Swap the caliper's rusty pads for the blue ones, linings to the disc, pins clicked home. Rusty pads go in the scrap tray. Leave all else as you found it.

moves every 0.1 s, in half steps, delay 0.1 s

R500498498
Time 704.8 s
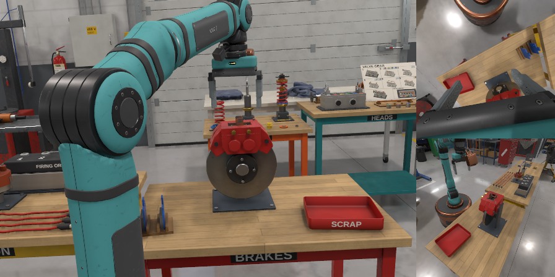C514 R515544504500600500404500527110

B505500500
B518500500
B534500499
B547500499
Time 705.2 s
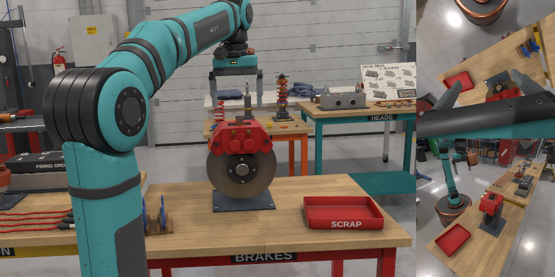C514 R516544508500600500404500527110

B552500499
B548500499
B535500499
B518500500
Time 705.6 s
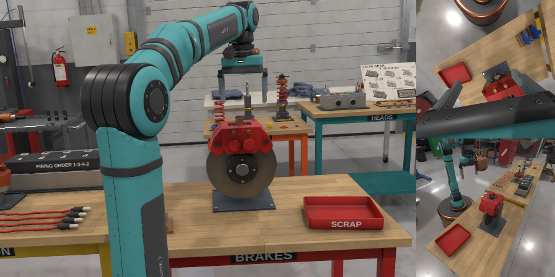C514 R522545528500600500404500528110

hold
hold
hold
hold
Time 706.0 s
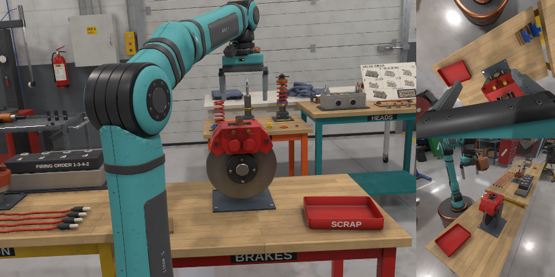C514 R522544529500600500404500528110

hold
R498498498
hold
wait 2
R503508522500494500500
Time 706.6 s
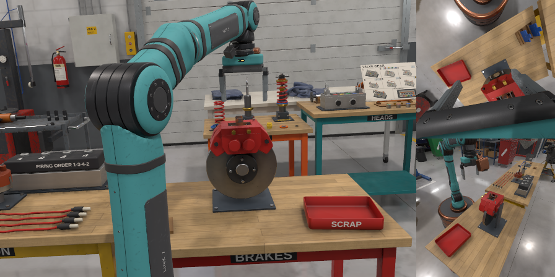C514 R522544530500600500404500528110

R507518552500488500500
R510534592500480500500
R513546617500476500500
R515552633500472500500
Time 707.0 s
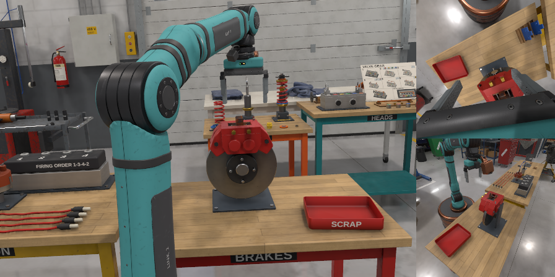C514 R524548540500600500402500520110

R515552635500472500500
R513544615502476500500
R509534590502480500500
R504518550
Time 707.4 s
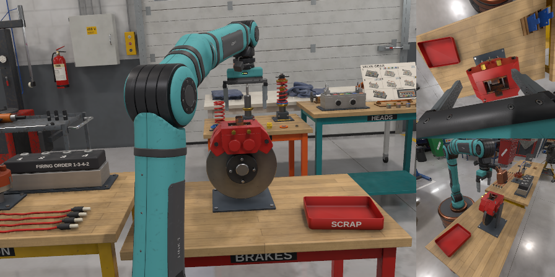C514 R526556559500600499400500506110

R503508524
hold
hold
hold
hold
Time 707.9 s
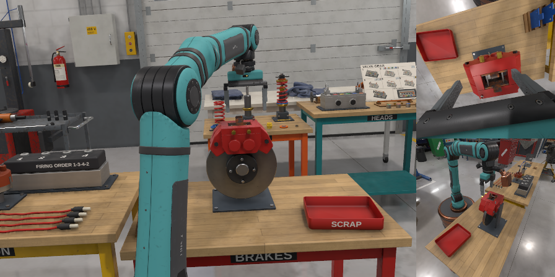C514 R527558566500600500400500501110

hold
hold
R498496498
hold
R498494496
R498496496
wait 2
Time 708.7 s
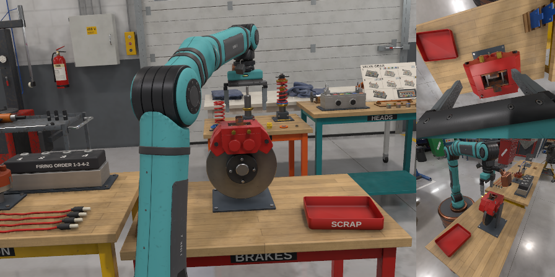C514 R527558566500600500400500501110

hold
R501516478500500500460
R503536457500500500460
R505558443500500500460
R505568445500500500460
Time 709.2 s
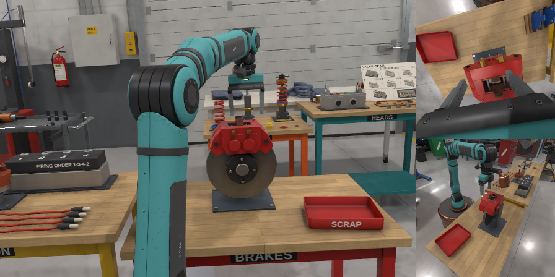C514 R527562562500600500400500501076

R503574461500500500461
R501570480
R499548492
hold
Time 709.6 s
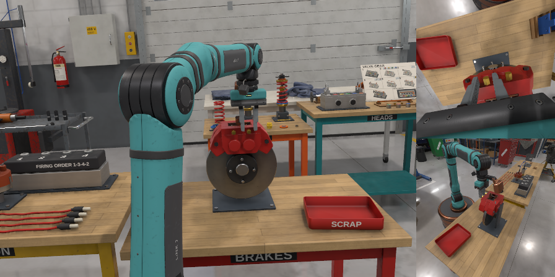C514 R528574556500600500400500501029

hold
R498498498500500500470
hold
hold
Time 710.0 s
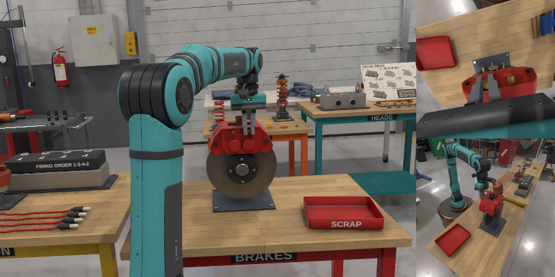C514 R528576556500600500400500501012

hold
R499498494
R498498472
R499498444
R497496412
R499496395
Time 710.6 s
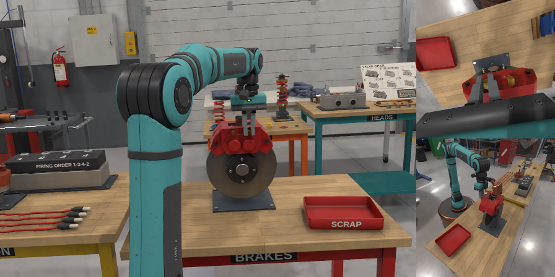C514 R528576554500600501400500501011

R499496393
R498496405
R498496434
R500498466
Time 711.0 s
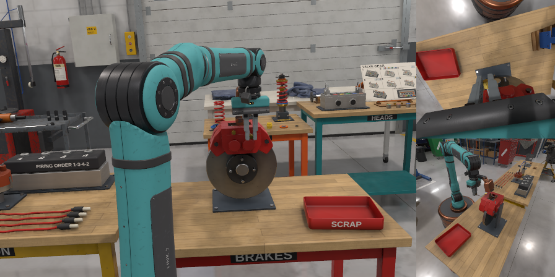C514 R528576538500600501400500501011

hold
hold
hold
R498496496500500498518
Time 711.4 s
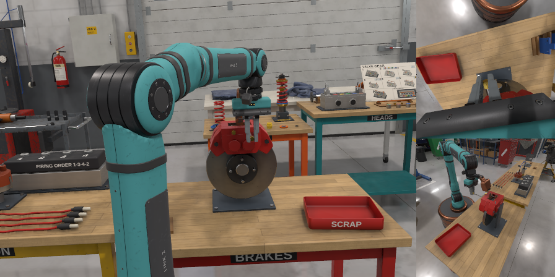C514 R528576534500600500400500501011

hold
hold
hold
R500496500
R500482500
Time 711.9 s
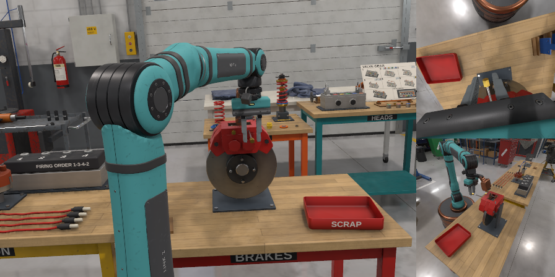C514 R527576534500600500400500501029

R497466504
R483450526
R467444557
R449454593
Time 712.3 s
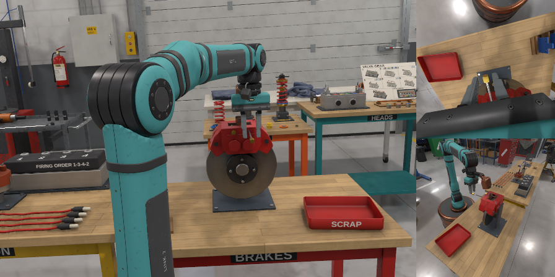C514 R527572535500600500400500501029

R437474611
R444506600
R457530574
R477550539
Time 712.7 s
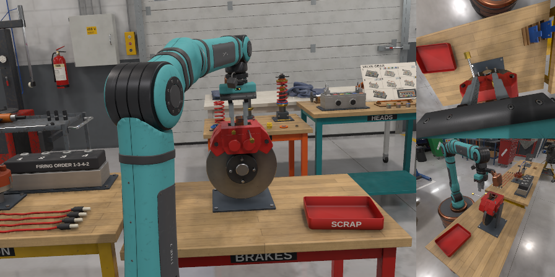C514 R518567551501600499400501501029

R488554516
R496540502
hold
R500504498
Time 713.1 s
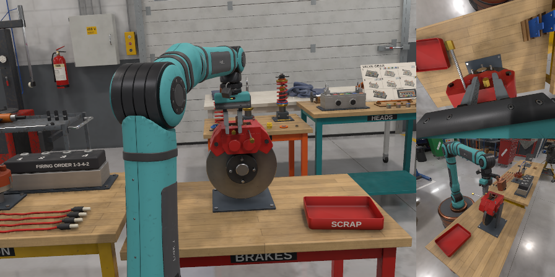C514 R515574556501600499400501501029

R500500498
hold
hold
R500498498500500500470
hold
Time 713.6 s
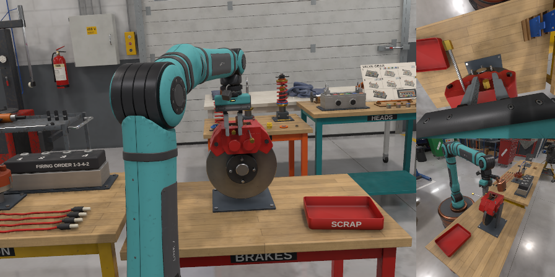C514 R515576557500600500400500501029

hold
hold
R498498484
R499498458
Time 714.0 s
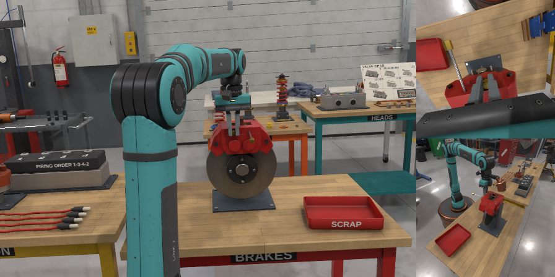C514 R515576557500600500400500501011

R499498426
R497496398
R498496391
R497496398
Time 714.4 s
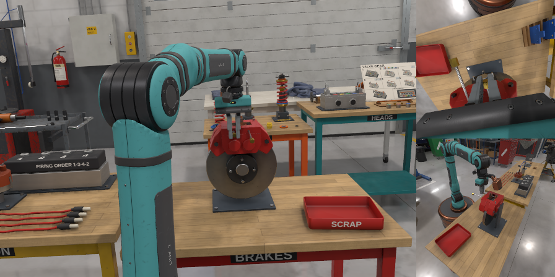C514 R515576546500600501400500501011

R500496417
hold
R499500480
hold
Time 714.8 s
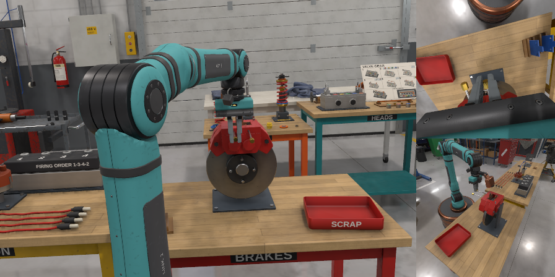C514 R515576534500600500400500501011

hold
hold
R500496498500500500514
hold
hold
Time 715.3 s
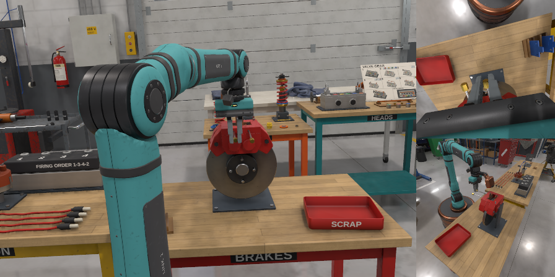C514 R515576534500600500400500501013

hold
R498488498
R498472498
R501454508500486500500
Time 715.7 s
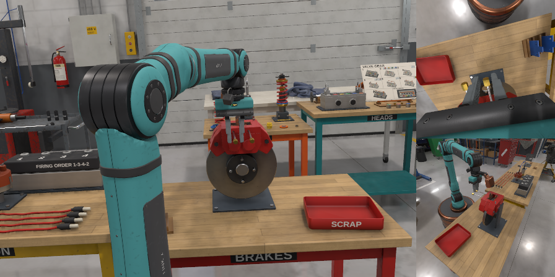C514 R515575534500600500400500501025

R505438526500464500500
R510442549500438502500
R512454567500416502500
R514470579500402500500
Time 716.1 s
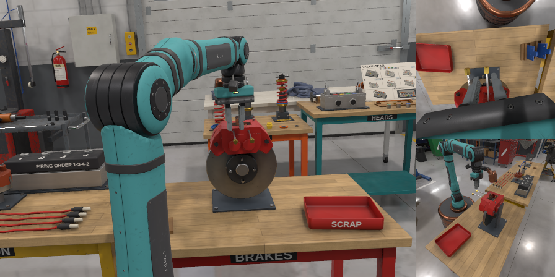C514 R516566539500600500402500479025

R514478581500396500500
R515480583500394500500
R515482583500394500500
R515482583500394500500
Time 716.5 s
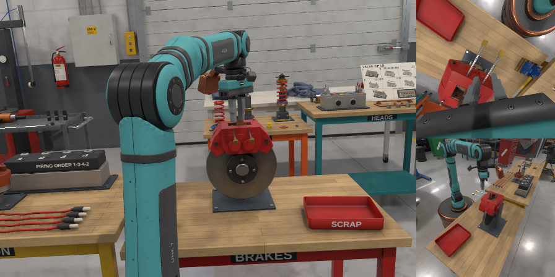C514 R519563553500600500431500427025

R514482581500396500500
R513494571500408500500
R509516557500426500500
R506536535500452500500
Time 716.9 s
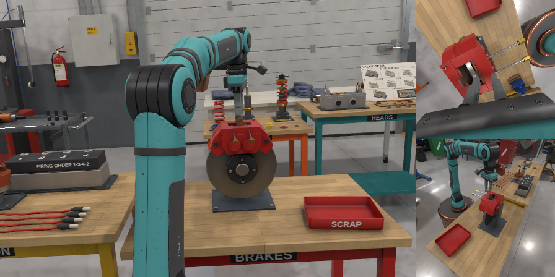C514 R521561566500600500483500401025

R502550518500474500500
R501546504
R498530500
hold
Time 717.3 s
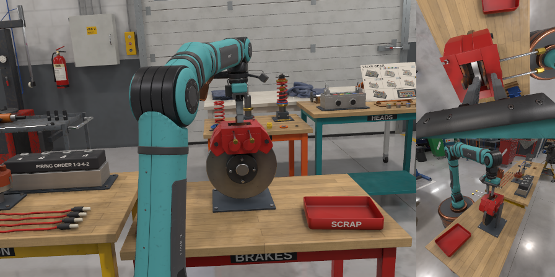C514 R522569570500600500499500400025

hold
R500498498
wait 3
R500498498500500500474
hold
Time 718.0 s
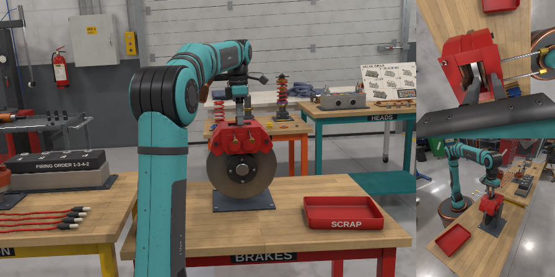C514 R522570570500600500499500400025

hold
hold
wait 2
R498488498
R498468498
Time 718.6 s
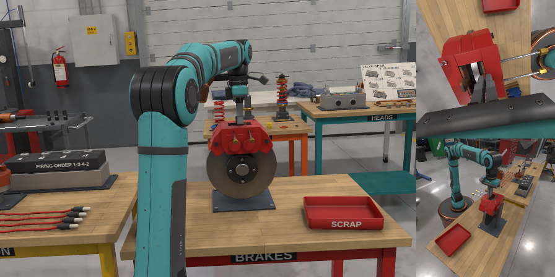C514 R522570570500600500499500400004

R498442498
R499416496
R500400498
R500392498
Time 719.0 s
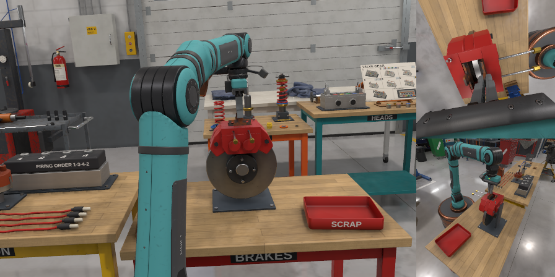C514 R522563570500600500499500400004

R513394494506502499500
R539400487516504498500
R576422476530508496500
R613450466542512497500
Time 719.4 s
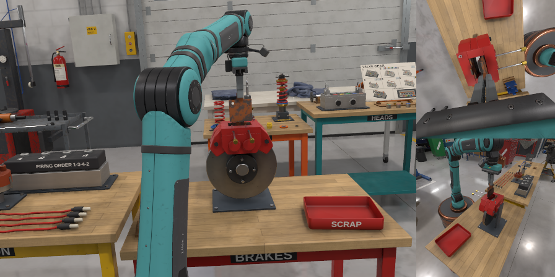C514 R524545570500600503498503400004

R638486458548514496500
R648516455548514496500
R645546453540512497500
R635570455530508496500
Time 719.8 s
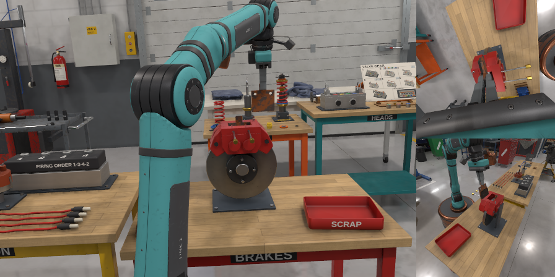C514 R544541564503596527492527404004

R625590456520506497500
R618606457512504498500
R610616458508502499500
R604620459
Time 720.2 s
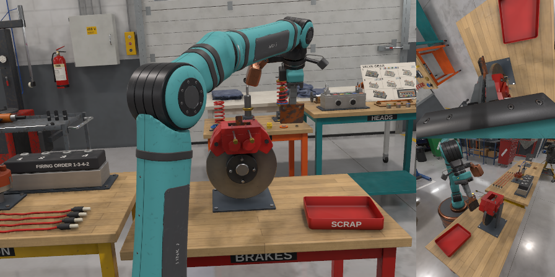C514 R564552558505592540489540409004

R600624459
R598624459
R596624462
R596622462
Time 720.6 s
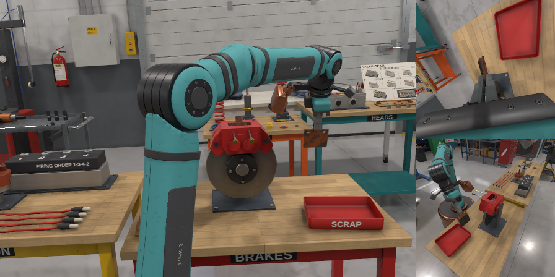C514 R584575551505591542488542410004

R596624462
R596622460
R586610463
R571588469
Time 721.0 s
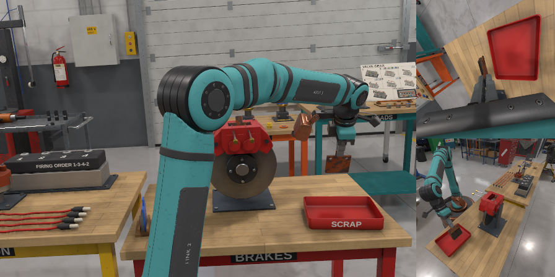C514 R600597545505591542488542410004

R548558480
R525528489
R509510495
hold
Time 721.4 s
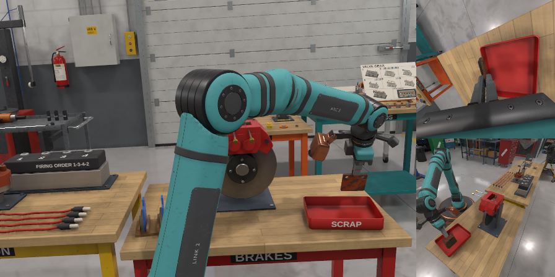C514 R611610541505591542488542410004

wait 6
R496494499
hold
hold
hold
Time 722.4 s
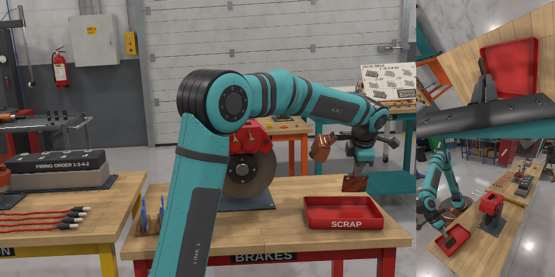C514 R611610541505591542488542410004

hold
R498516500
R498538500
R498560500
R498564500
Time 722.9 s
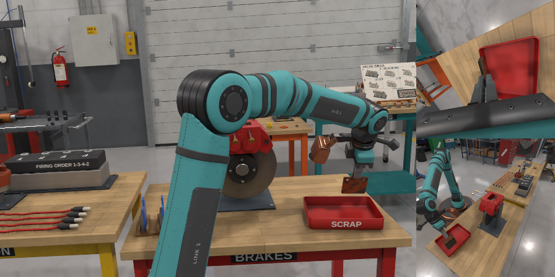C514 R611613541505591542488542410004

R496558499
R498548498500500500510
R498528498500500500509
hold
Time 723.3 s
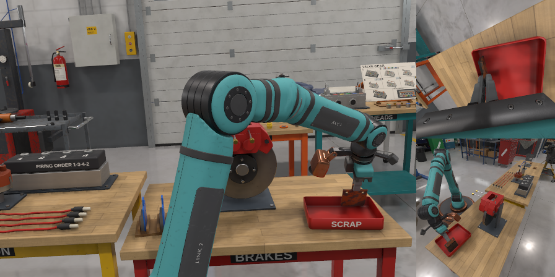C514 R611623541505591542488542410004

hold
R498500496500500500532
R496514484
R494532470
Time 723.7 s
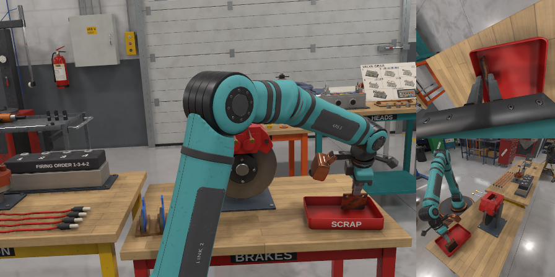C514 R611625541505591542488542410017

R493548459
R490556453
R490554451
R492544453
